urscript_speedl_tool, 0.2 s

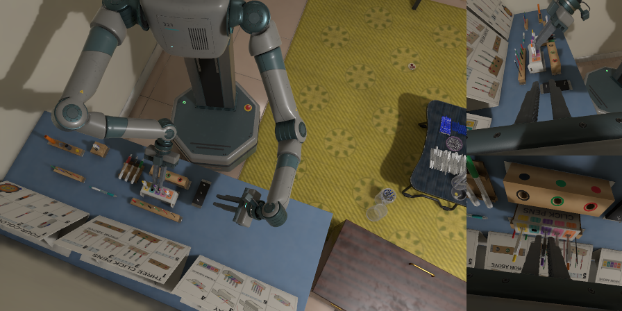R -365 1456 385, -25 70 -67, 94 0 -34, 13. L -107 1377 305, -76 57 30, 37 0 93, 20. Base. Camera 1552, -4 94 33, 100 4 0

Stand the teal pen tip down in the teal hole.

speedl(in_tool([-0.001, 0.003, -0.030, 0.00, 0.00, 0.00]), a=5) # right
rq_move(229) # right
speedl(in_tool([0.000, 0.000, 0.000, 0.00, 0.00, 0.00]), a=5) # left
rq_move(215) # left
set_base([0.000, 0.000, 0.00])
